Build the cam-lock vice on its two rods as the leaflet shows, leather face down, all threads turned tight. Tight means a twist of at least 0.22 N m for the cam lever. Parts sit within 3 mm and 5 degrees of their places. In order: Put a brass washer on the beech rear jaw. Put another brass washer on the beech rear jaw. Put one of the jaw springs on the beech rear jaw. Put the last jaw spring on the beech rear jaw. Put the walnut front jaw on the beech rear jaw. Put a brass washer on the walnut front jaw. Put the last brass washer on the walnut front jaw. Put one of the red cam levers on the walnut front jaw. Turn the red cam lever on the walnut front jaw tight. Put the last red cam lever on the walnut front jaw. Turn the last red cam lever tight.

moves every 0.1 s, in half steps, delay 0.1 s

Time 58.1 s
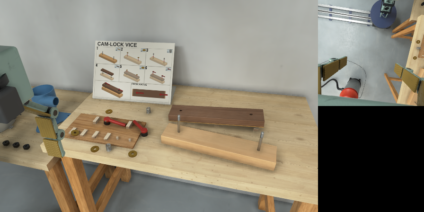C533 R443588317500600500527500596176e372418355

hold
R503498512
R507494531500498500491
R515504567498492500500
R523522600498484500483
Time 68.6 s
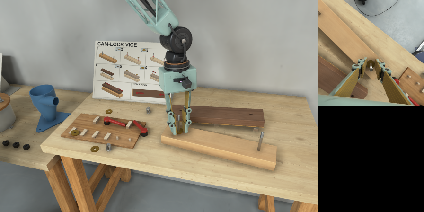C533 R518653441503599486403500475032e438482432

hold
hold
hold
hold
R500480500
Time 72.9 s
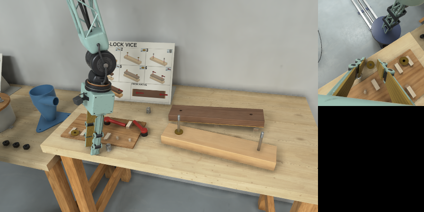C533 R432663431477596484443500582048e427467437

hold
hold
hold
hold
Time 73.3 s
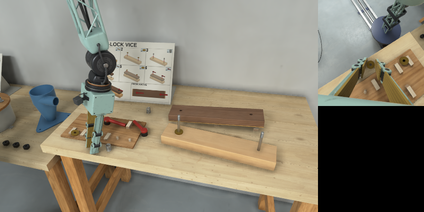C533 R432663432477596484444500583033e427467437

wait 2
R500482500
R504460500
R528436497500498500500
R556430494502496500500
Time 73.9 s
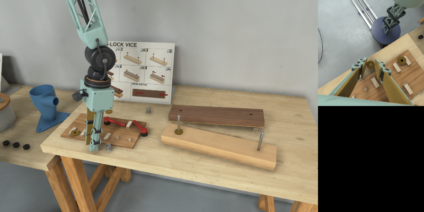C533 R433658431478596484443500582032e425464436

R589440490502488502500
R614458490504478500500
R629470488504466498500
R629472488506456495500
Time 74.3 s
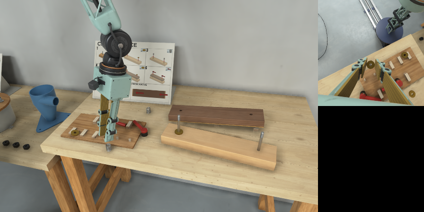C533 R452647430478596485434497575032e422457430

R629472488507450491500
R629474488505448489500
R629474486505446489500
R631476488503444492500
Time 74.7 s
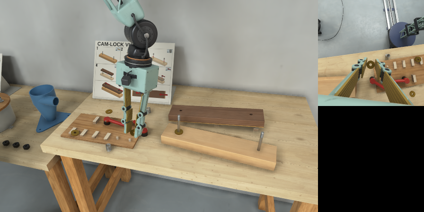C533 R478641427486598484413496548032e425460426

R631478486503444492500
R631478488501446492500
R631478488499446490500
R631480488499444490500
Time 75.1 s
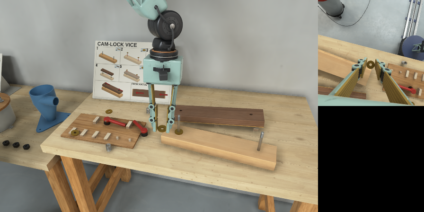C533 R504636425495598483401497512032e429465423

R631482486497444490500
R631480486497446490500
R631482488495446490500
R633484487493446491500
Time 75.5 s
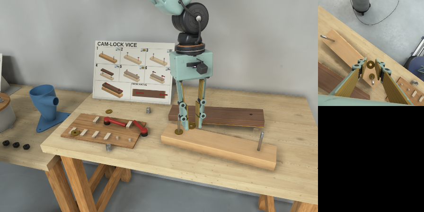C533 R530631422504598482404499474032e435473421

R633486487493446491500
R631488486493448491500
R631490486493456491500
R627494486493466491500
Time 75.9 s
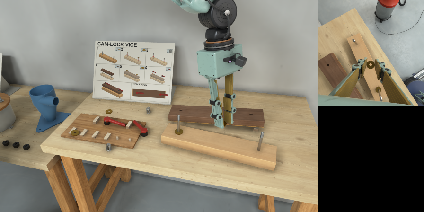C533 R557628420513597481420499441032e443487419

R611502488495478492500
R591508490497488492500
R562514493
R534516496
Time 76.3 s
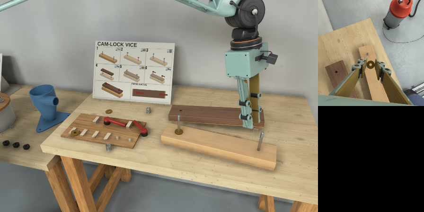C533 R577628418516597481428499430032e452507417

R514510498
hold
R500502500
hold
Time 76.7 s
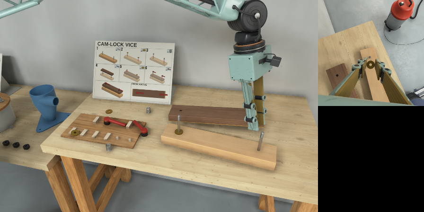C533 R580630418519596481428500430032e453512417

hold
hold
hold
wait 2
R517502490
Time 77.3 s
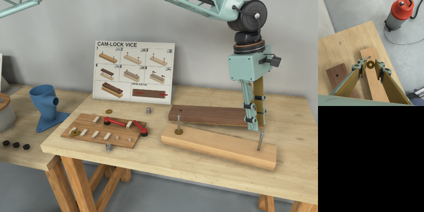C533 R580630418519596481428500430032e453512417

R532506480
R538512476500500500500
R530512481
R517508490
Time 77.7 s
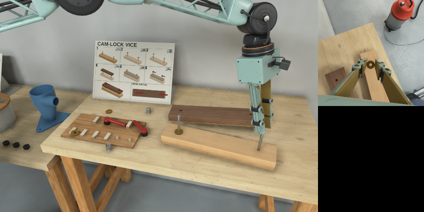C533 R586631414518597481428500430032e456521415

R508510497
R502510500
R500510502
R498510502
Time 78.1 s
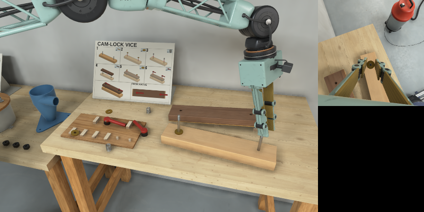C533 R587633413519596480428500430032e457525415

R500508500
R500506500
hold
hold
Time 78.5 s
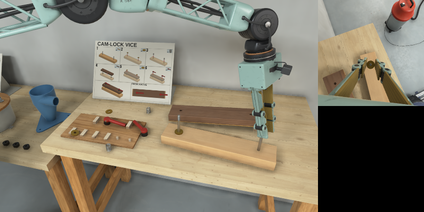C533 R587635413519596481428500430032e457526415

hold
R500514500
R500526500
R500530500
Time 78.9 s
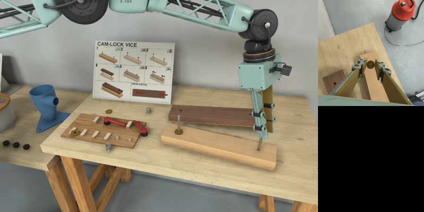C533 R587636413519596481428500430032e457527415

R500518500
R500506500
hold
hold
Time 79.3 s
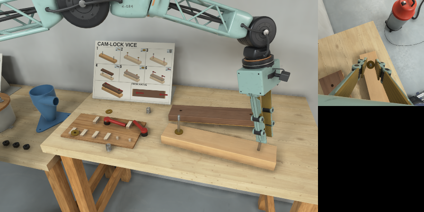C533 R587640413519596480428500430032e457529415

hold
R500514500
R500528500
R500542500
R500544500
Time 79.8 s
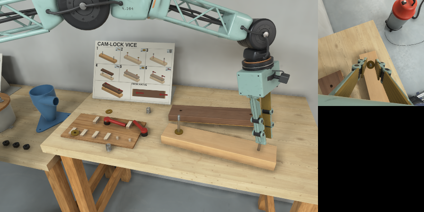C533 R587642413519596481428500430032e458531415

R500542500
R500538500
R500528502
R500518500500500500515
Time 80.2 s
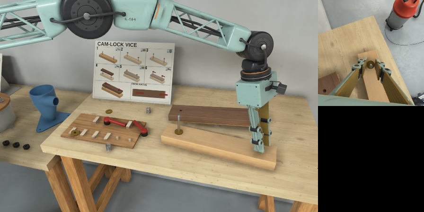C533 R587651413519596481428500430032e459536415

R500508500
hold
hold
hold
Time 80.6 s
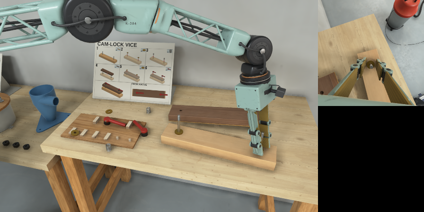C533 R587653413519596481428500430046e459538415

hold
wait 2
R500480500
R502456500
R502416500
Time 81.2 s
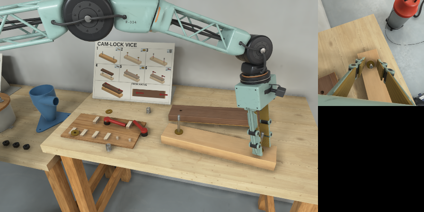C533 R587651413519596480428500430048e459537415

R498392500
R486376502
R470382505500504502500
R447416508502510502500
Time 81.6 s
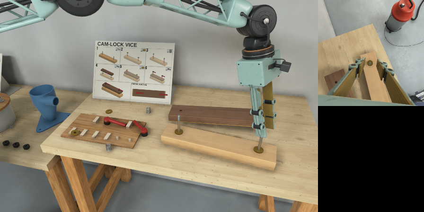C533 R586629413520596481428501430048e456522415

R425450510502516504500
R407472512504520504500
R393484514506530503500
R377496513507540505497
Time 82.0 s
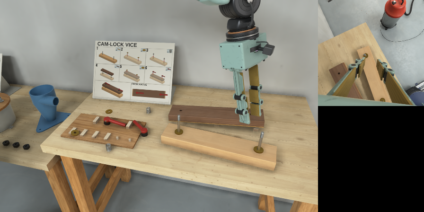C533 R570619416518596481421503439048e448496416

R371506516509546507500
R371516518509548507500
R371520516507550507500
R371524516505550510500
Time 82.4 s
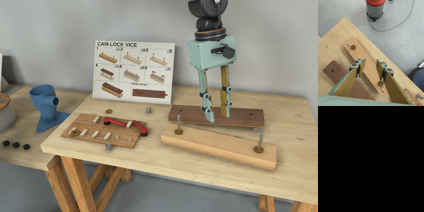C533 R544620419513598482406506467045e437475418

R371528516505550510500
R373530516505548510500
R373532516505548508500
R373536516503550508497
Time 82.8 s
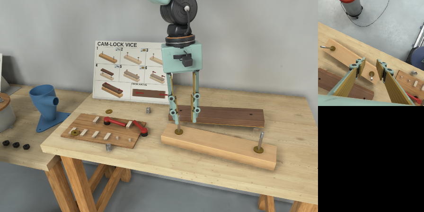C533 R517626422505598483400505501045e429464420

R375536516501550510500
R375538516501550510500
R377540515501550508500
R377542515501548508500
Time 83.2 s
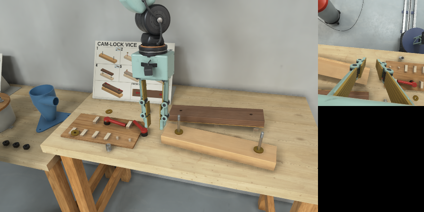C533 R492633426497599483406503535042e424457423

R379544517499548508500
R379548515497544508500
R381548515497536508500
R389550514499528506500
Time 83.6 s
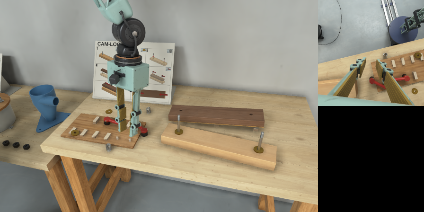C533 R467642429490598484422502563042e421455427

R409550512501518506500
R433546509501510506500
R462538506
R484528502
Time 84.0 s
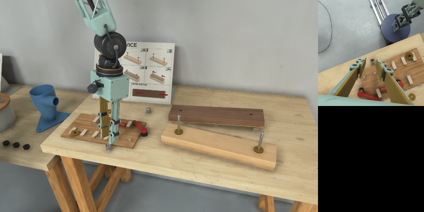C533 R449651431486598485430501571042e421457432

R496514500
hold
hold
hold
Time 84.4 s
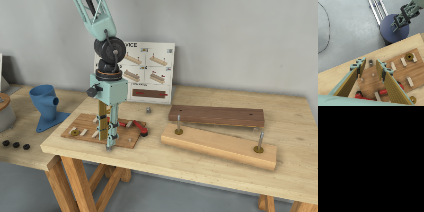C533 R448654432485598485430500571042e423460432

R502514500
R500526498
R500532498
R500526500
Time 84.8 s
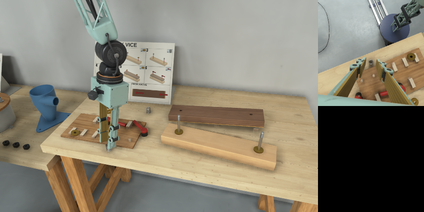C533 R448658431484598485430499571042e425462433

R500520502
R500516500
hold
hold
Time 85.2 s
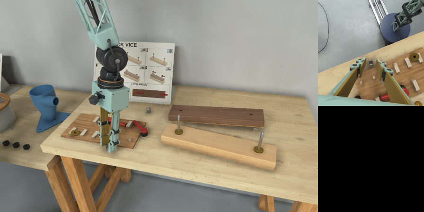C533 R448661431484598485430499571042e427466433

hold
R500502500500500498469
hold
hold
